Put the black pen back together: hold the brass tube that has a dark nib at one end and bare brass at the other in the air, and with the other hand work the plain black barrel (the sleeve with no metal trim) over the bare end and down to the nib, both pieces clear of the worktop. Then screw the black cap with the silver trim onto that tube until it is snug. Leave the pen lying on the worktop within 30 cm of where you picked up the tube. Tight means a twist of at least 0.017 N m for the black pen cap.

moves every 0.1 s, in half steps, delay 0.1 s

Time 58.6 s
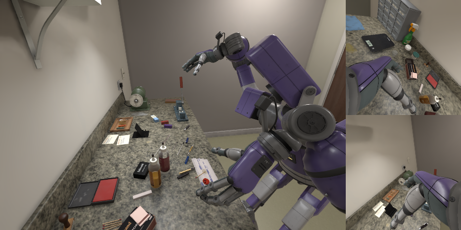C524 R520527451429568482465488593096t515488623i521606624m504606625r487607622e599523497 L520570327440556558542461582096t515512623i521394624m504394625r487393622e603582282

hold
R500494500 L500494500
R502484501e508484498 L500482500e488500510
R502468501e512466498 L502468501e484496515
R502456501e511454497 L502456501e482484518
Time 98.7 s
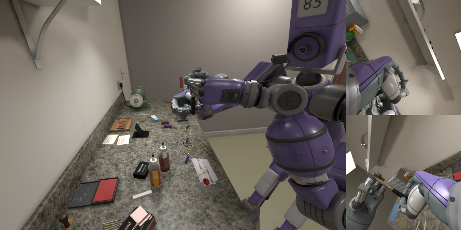C524 R513541354537509408407506463001t517535606i519556608m506545563r490543556e542586460 L511517358441484579580496559000t519464606i519447608m506455562r490457555e590591316

Rt502514493i502486492
hold
hold
hold
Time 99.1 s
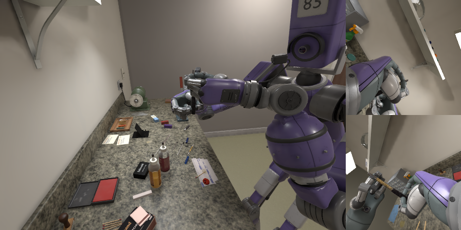C524 R513542354537509408407505463001t518535606i519555608m506545563r490543556e542586460 L511518358441484579580496559000t519464606i519447608m506455562r490457555e590591316

R498502499t502513494i502488492 Lt502485493i504516487
R499502497494500499500t503515493i503487491 Lt502483491i504517485
R500502496489500499500t502514493
R499496497491500500500t501509496i500491494m500500499
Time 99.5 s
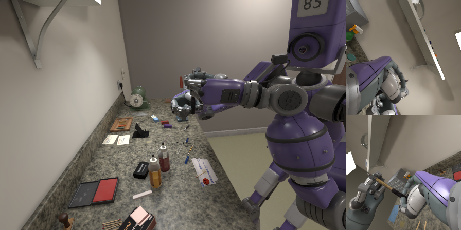C524 R513542354537507408407505463000t518535606i520555609m506545563r490543556e542587460 L511518358441484579580496559000t519464606i519446608m506455562r490457555e590591316

R498492499t501510495i502490494
R500488500t502512494i503489492
R500486500t503513493i503487491
R500484500t503515492i503486490
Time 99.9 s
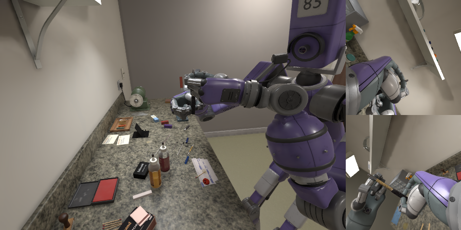C524 R513541354537504407407504463001t517535606i518556609m506545562r490543556e543588459 L511517358441483579580496559000t519463606i519446608m506455562r490457555e590591316

R500486500t503517491i504484489m500500501
R499488502t503517490i504484488
R499488502
R500488500
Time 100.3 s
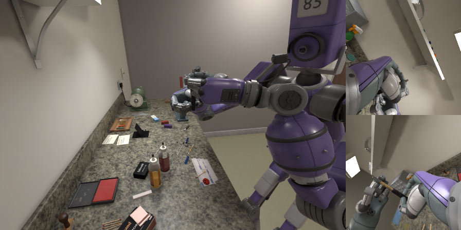C524 R513538354537503407407504463001t517535606i518556609m506545563r490543556e542586459 L511517358441484579580496559000t519463606i519446608m506455562r490457555e590591316

R500488500
R500488500
R500488500
R500488500
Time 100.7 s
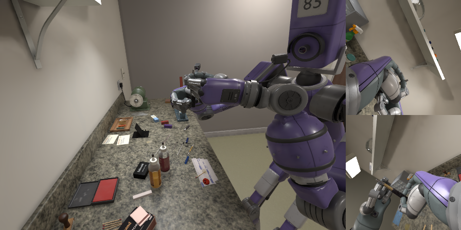C524 R513535354537504407407504463001t517535606i519556609m506545563r490543556e541585458 L511518358441484579580496559000t519463606i519446608m506455562r490457555e590591316

R500488500
R498488499
R498488499t503516491i504485489
R500488500i504484489
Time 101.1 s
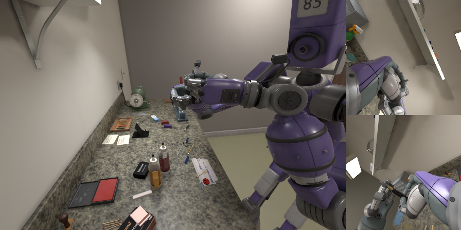C524 R513533354537504407407504463001t517535606i519555609m506545563r490543556e540583457 L511518358441484579580496559000t519463606i519446608m506455562r490457555e590591316

R499488502t503517490i504483488
R499488502
R500488500
hold
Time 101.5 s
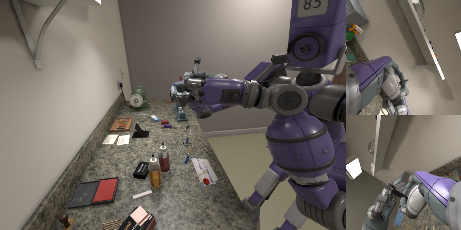C524 R513530354537504407407504463001t517535606i519555609m506545563r490543556e539582457 L511518358441484579580496559000t519463606i519446608m506455562r490457555e590591316

Lt501487494i504516487
Lt501485492i504518485
hold
Rt502514493i503486491
Rt501505498i501494497
Rt500499500i500501500
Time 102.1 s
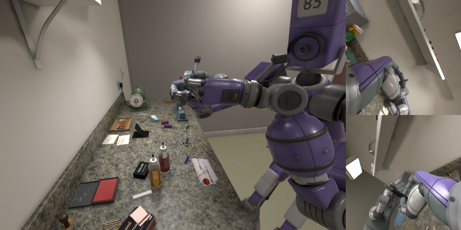C524 R513529354537504407407504463001t517535606i519555609m506545563r490543556e539581457 L511518358441484579580496559000t519463606i519447608m506455562r490457555e590591316

Lt501489495i503515488
R500498500t500498500i500502500 Lt501493498i503511491m500500499r499499499
Rt500497500i500502500 Lt501496499i502510493
Rt500494499i499506499m500500501r500499501 Li502510492
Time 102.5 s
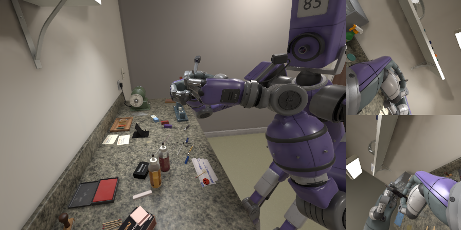C524 R513529354537504407407504463003t517533607i518557609m506545563r490543556e539581457 L511518358441484579580496559000t518463606i519447608m506455562r490457555e590591316

Rt500491501i499510499m500499505r500498505 Lt500495498m500500501r500500501
Rt500493501m500498507r500499505
Rt500498500m500498508r500499505
Rt500502499m500500506r500499505
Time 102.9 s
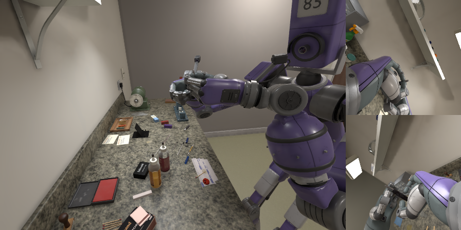C524 R513529354537504407407504463015t517525607i517566608m506544567r490541559e539581457 L511518358441484579580496559000t518464607i521447607m506455562r489456555e590591316

Rm500500504r500499505
hold
hold
R499500502r500500501
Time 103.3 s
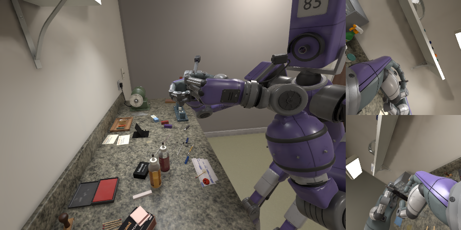C524 R513529354537504407407504463014t517526606i517568608m506543574r490540565e539581457 L511518358441484579580496559000t518464606i521447607m506455563r489456556e590591316

R495500509
R493500519 Lt502493497
R486498536
R481500551502502501500
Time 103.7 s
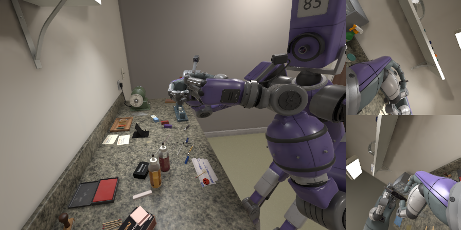C524 R512529357537504407407504463014t517527606i517568608m506543574r490540566e539581458 L511518358441484579580496559000t518464606i521447607m506455563r489456556e590591316

R482508562507504499500
R486518571514506498500
R492534581528508498500 L500500500495498506500
R498550587537512499500 L500500500491498513500
